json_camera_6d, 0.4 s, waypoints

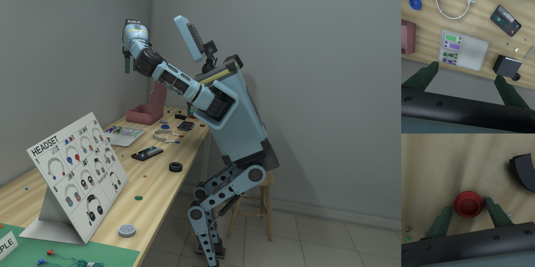R -51 -136 2277, -11 95 30, -91 2 -40, 66. L -353 -326 1594, -10 95 30, -12 29 -95, 110. Base. Camera 586, 10 -95 -30
{"right": {"position": [-0.051, -0.136, 2.277], "rotation": [0.388, 0.317, -0.865, -0.915, 0.020, -0.403], "gripper": 0.066}, "left": {"position": [-0.353, -0.326, 1.594], "rotation": [0.987, 0.134, -0.088, -0.124, 0.289, -0.949], "gripper": 0.110}, "base": [0.000, 0.000, 0.000]}

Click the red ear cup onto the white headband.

{"right": {"position": [-0.051, -0.136, 2.277], "rotation": [0.383, 0.318, -0.867, -0.917, 0.016, -0.399], "gripper": 0.026}, "left": {"position": [-0.353, -0.326, 1.594], "rotation": [0.987, 0.134, -0.088, -0.124, 0.289, -0.949], "gripper": 0.110}, "base": [0.000, 0.000, 0.000]}
